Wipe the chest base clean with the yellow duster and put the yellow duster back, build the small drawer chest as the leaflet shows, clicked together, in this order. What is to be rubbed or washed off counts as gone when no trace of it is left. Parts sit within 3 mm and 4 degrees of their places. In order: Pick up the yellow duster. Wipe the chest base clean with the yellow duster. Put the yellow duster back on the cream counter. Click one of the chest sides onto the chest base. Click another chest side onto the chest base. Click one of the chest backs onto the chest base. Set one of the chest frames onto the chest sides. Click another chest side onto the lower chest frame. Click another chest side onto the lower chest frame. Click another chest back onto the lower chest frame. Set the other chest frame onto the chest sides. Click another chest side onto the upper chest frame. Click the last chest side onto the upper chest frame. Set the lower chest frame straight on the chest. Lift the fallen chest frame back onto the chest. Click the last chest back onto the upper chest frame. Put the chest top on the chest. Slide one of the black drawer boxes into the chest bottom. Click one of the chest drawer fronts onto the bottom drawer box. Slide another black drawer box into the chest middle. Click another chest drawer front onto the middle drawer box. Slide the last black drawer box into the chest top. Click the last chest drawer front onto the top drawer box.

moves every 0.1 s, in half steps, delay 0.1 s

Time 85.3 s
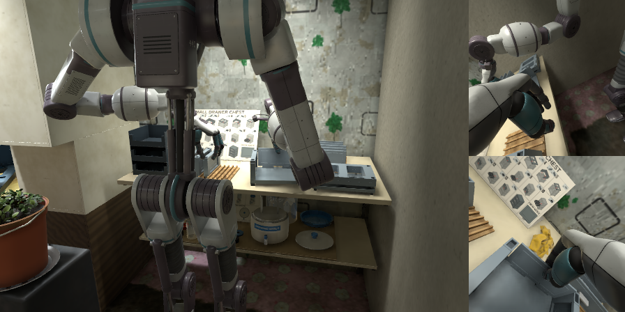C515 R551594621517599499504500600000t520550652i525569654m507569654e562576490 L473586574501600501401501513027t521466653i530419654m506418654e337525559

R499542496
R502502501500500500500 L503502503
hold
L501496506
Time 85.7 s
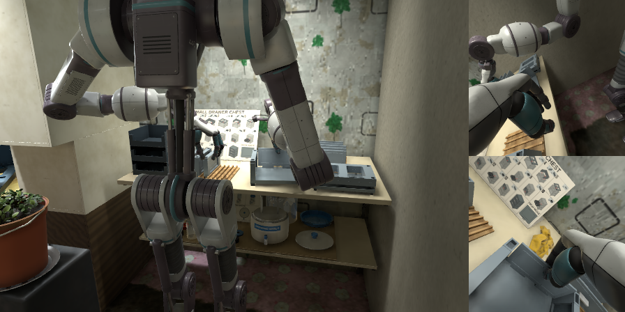C515 R551594621517599499504500600000t520551652i525569654m507569655e562576489 L473587573500600500401500513027t521466653i530419654m506418654e337525559

R500504502
hold
hold
R500502500
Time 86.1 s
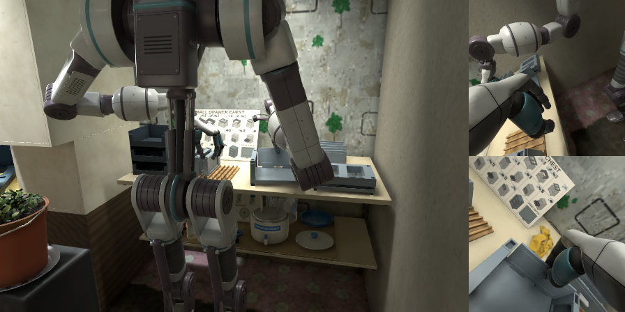C515 R551594621517599499504500600000t520551652i525569654m507569655e562576490 L473586574501600501401501513027t521466653i530419654m506418654e336525559

R498500500504498499500
R498500499506496499500
R500504498
R500510498
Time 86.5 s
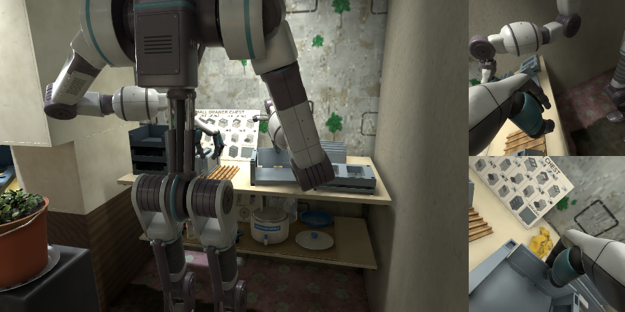C515 R551593622518598502502497600000t520550652i525569654m507569655e563576488 L473586574501600501401501513027t521466653i530419654m506418654e336525559

R500516500
R500518498
R500524498
R500528498
